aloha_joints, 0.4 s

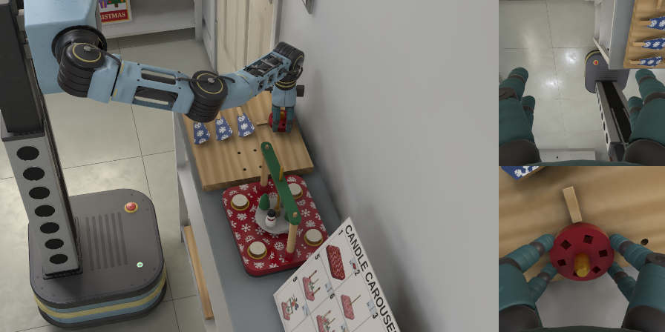R joints 72 15 -86 54 76 -79 -37, 579 -113 43, 0 0 -100, 23 97 0, 56, tips 19 -36 131, 19 36 131, -19 37 131, -19 -37 131. L joints 110 65 -89 117 -74 103 -37, 402 255 319, 0 0 -100, 0 -100 0, 112, tips 19 66 131, 19 -66 131, -19 -66 131, -19 66 131. Torso joints 726. Base. Camera 125 -1450 1475, 17 63 -76, 97 -22 4
[1.923, 1.142, -1.552, 2.037, -1.284, 1.804, -0.640, 1.00, 0.019, 0.066, 0.131, 0.019, -0.066, 0.131, -0.019, -0.066, 0.131, -0.019, 0.066, 0.131, 1.248, 0.266, -1.498, 0.940, 1.323, -1.373, -0.652, 0.50, 0.019, -0.036, 0.131, 0.019, 0.036, 0.131, -0.019, 0.037, 0.131, -0.019, -0.037, 0.131, 0.726, 0.000, 0.000, 0.000]

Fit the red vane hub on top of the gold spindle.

[1.923, 1.142, -1.552, 2.037, -1.284, 1.804, -0.640, 1.00, 0.019, 0.066, 0.131, 0.019, -0.066, 0.131, -0.019, -0.066, 0.131, -0.019, 0.066, 0.131, 1.281, 0.291, -1.481, 0.996, 1.332, -1.420, -0.630, 0.37, 0.019, -0.025, 0.129, 0.019, 0.020, 0.128, -0.019, 0.020, 0.128, -0.019, -0.020, 0.129, 0.726, 0.000, 0.000, 0.000]
